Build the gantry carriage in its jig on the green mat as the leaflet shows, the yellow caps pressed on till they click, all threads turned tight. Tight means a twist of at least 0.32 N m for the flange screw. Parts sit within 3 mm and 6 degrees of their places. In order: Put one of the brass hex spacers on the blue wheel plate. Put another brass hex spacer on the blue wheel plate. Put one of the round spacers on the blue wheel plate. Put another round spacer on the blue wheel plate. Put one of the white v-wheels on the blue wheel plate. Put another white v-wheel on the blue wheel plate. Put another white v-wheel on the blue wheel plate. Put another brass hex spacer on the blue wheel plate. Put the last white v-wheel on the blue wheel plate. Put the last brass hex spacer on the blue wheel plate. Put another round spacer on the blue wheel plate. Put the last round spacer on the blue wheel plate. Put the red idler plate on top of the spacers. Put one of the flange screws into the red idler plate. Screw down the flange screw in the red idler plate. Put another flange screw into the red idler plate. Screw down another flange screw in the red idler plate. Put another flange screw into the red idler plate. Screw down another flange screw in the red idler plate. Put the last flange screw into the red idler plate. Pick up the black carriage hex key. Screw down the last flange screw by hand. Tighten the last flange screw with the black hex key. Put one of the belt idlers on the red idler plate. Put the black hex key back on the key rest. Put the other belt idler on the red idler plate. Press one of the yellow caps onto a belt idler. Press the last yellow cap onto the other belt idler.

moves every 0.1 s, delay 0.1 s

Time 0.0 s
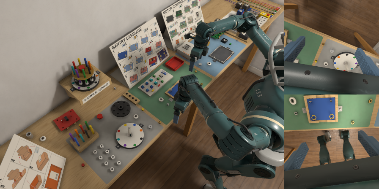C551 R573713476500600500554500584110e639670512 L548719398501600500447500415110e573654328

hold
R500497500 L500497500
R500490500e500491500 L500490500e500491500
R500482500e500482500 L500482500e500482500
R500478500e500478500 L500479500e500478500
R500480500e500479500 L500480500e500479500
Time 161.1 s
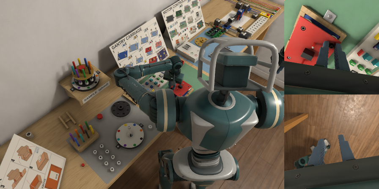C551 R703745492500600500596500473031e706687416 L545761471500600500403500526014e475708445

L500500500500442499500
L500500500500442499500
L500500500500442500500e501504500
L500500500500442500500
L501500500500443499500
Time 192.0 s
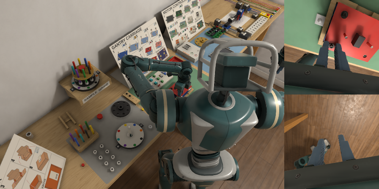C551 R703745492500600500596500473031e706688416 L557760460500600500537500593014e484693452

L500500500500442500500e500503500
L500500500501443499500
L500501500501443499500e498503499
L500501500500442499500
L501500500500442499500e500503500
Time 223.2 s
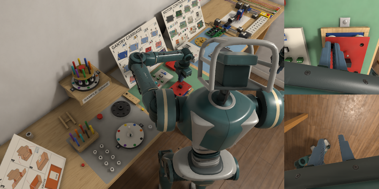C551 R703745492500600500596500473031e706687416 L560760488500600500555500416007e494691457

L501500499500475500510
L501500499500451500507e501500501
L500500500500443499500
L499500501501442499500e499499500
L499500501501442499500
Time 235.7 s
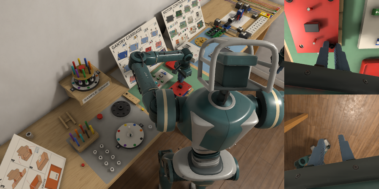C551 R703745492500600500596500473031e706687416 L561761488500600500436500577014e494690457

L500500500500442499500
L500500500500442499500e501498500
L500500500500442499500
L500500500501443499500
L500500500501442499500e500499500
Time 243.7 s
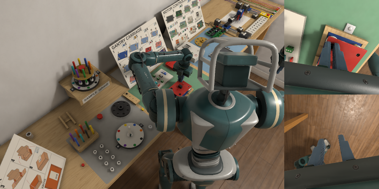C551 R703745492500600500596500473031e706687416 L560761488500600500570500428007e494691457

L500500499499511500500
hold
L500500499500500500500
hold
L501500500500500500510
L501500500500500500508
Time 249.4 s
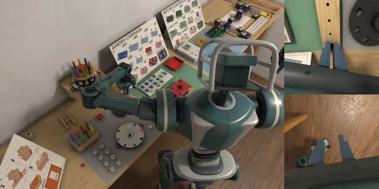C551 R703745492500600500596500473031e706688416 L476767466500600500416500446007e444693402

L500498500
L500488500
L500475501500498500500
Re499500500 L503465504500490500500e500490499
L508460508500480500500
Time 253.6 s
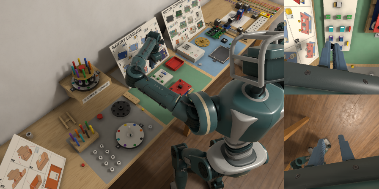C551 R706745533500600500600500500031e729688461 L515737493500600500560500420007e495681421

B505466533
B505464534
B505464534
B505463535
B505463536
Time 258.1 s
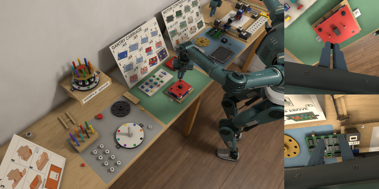C551 R638745649500600500560500580031e709688624 L556737472500600500600500500007e601681413

hold
hold
R499510504507497499500 L510508502500501500500
R497521508515495498500 L521517504500502500500
R496527510519494498500 L531525505500503500500
R496527511520494499500 L536530506500503500500
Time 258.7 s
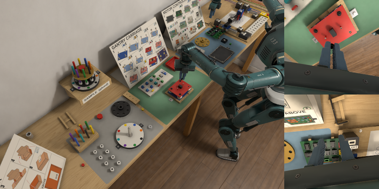C551 R638751651502599515555487582031e709689624 L562742473500600500600500498007e602684410

R497524510519495500500 L528530505500503500500
R497519508515496500500 L518526504
R498511505508498500500 L508515502501501499500
L502505500
hold
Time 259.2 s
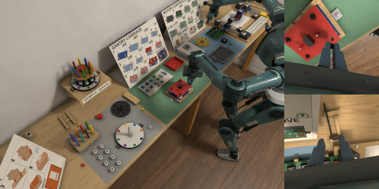C551 R636761655500592539549466580031e708691624 L573754476500600500600500494007e602688408

hold
L500504502
L500508504
L500508503e498499505
L500506501
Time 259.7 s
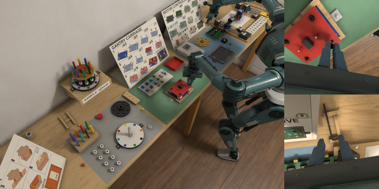C551 R636761655500592539549466580031e708691624 L573756476500600500600500494007e602689408

L500505501
R500502500500500500482 L501506500
R499510503 L500506500
R499519507 L500506500
R500518507 L500504500
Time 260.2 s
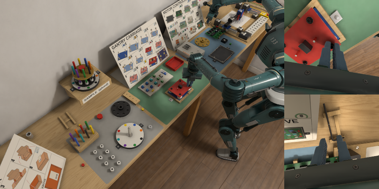C551 R636763656500592539549466580018e708691624 L573760477500600500600500494007e602689409

R500514506
R499512505
R500511504
R499506502
hold
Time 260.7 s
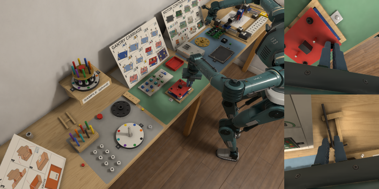C551 R636771659500592539549466580013e705694624 L573760477500600500600500494007e602690409

hold
R500500501
R500500501500500500488 L501503500499504500500
L501502500499524500500
L501501500499546499500
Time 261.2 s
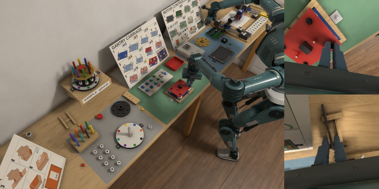C551 R636772659500592539549466580008e705694624 L573760477500600500599500486007e602690409

L501501500499555499500
L500501500499557499500e500499500
L500501499499557499500
R500499500 L500501499499557499500
R501490499e501500501 L500501499499557499500e500499500
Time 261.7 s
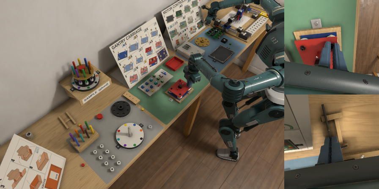C551 R636771659500592539549466580003e705693624 L573760477500600500537500407007e602690409

R503478497e512495501 L500501500499556500500
R511468492e521493502 L500501500499556500500
R519461487e530493499 L500501500499557499500
R523456482e533494497 L500501500499557499500
R521456476499499500500e529495497 L500501500499557500500
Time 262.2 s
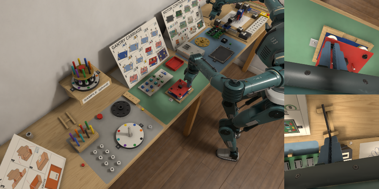C551 R642756655499592540549466580003e714691624 L573760476500600500436500424007e602690409

R505470463497499499500 L500501500500557500500
R487486452496500499500 L500501500499557499500
R477495446495500499500 L499501500499557499500e500499501
R474499445494500499500 L500501500499557499500
R473500446494500500500 L500501500499557500500
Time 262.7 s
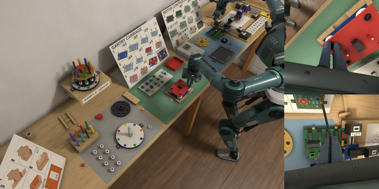C551 R639744631500594534548471582003e715688624 L573760476500600500402500522007e602690409

R473501445494499500500 L500501501499557500500
R473501446494499500500e461492495 L500501501500556499500e499498500
R473501446494500500500 L500501501500556499500
R473500446495500500500 L500501501499557500500
R473500446494500500500 L500501501499557500500
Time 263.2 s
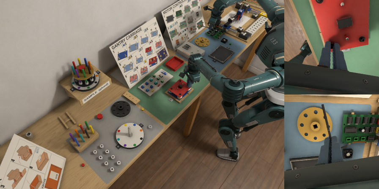C551 R623745598500597523548480585003e689684621 L573760477500600500484500599007e602690409

R473500446494500500500 L500501500500557499500e500498501
R474501446494500500500 L500501500500557499500
R474501446494500501500 L501501500499557500500
R473500447495500501500e462498476 L501501500499549500510
R473500446495500500500e461497471 L500500500500508500507
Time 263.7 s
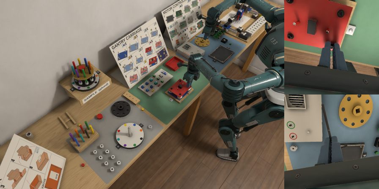C551 R608745567500599512548489587003e665684609 L573760477500600500578500563007e602690409

R474500446494500500500 L500500500501465500500
R474500446494500500500 L500499500501445500500e500499500
R475500449495500501500 L500499500501442500500
R479500458496500501500 L500500500501442501500e500497501
R485500469496500500500 L500501499500442500500
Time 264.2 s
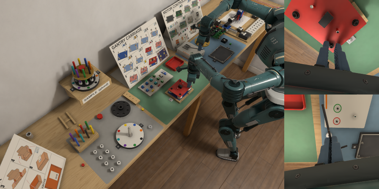C551 R595745539500600503549497587003e648685591 L573760476500600500498500600014e602690409

R490500479 L500499500501442500500
R493500486498500501500 L500499500501442500500e500500500
R496500492 L500500500500443500500
L500500501500443501500
L500501500501442501500e500499501
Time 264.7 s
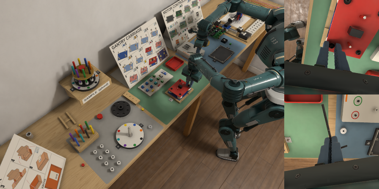C551 R591745532500600500549500587003e644686586 L573760477500600500415500553014e602690409

L500500500501442500500
L500499500501442500500
L500500500501442500500e500500501
L500500500501442500500
L500500500500442501500e500498501
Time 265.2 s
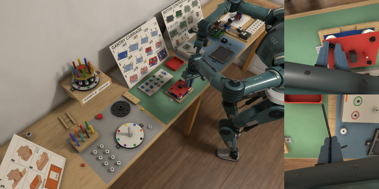C551 R591745532500600500549500587003e644686586 L573760477500600500415500447014e602690409

L500500499500442500500
L500500500501443500500
L500500500501442501500e500499500
L500500500501442501500
L500500500501443500500e500499500
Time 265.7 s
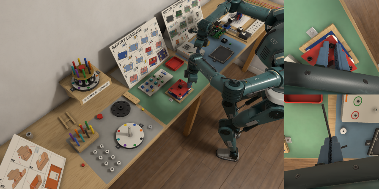C551 R591745532500600500549500587003e644686586 L573760477500600500509500400014e602690409

L500501500501442500500
L500500500501442500500
R500500500 L500500500501442500500e500499501
L500500500500442501500
L500500500500451501486
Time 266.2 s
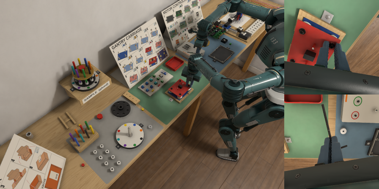C551 R591745532500600500549500587003e644686586 L573760477500600500593500464014e602690409

L500500500500491500500
L500500500500534500500e501497499
L500500500500554500500
L500500500499558499500
L500500500499558499500e500499500
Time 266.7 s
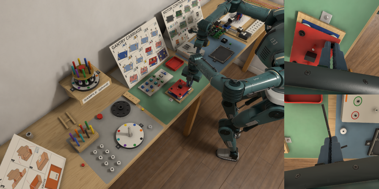C551 R591745532500600500549500587003e644686586 L573760477500600500572500431007e602690409

L500500500499558500500
L500500500499558500500
L500500500499558499500
L500500500499558499500e500498501
L500500500499558500500
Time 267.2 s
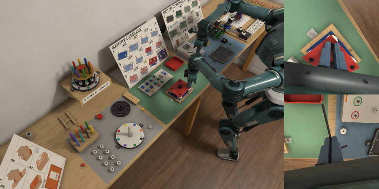C551 R591745532500600500549500587003e644686586 L573760477500600500481500402007e602691409

L500500500499558500500
L500500500499558499500e500499500
L500500500499558500500
L500500500499558500500
L500500500499558500500e500500500
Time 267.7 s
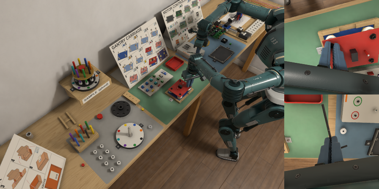C551 R591745532500600500549500587003e644686586 L573760477500600500401500485007e602690409

L500500500499558500500
L500500500499558500500
Re500501500 L500500500499558499500e500498500
L500500500499558499500
L500500500499558500500
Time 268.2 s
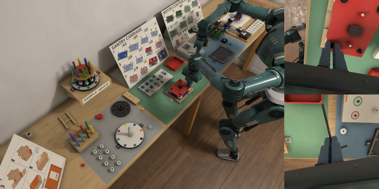C551 R591745532500600500549500587003e644686586 L573760477500600500434500575007e602690409

L500500500499557500500
Re500501500 L500500500499557499500e500498500
L500500500499558499500
L500500500500558500500
L500500500500558500500e501499498
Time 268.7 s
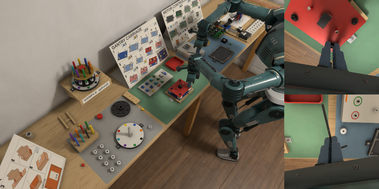C551 R591745532500600500549500587003e644686586 L573760477500600500547500588007e602691409

L500500500499554500500
L500500500499533500500
L500500500500512500500
hold
hold
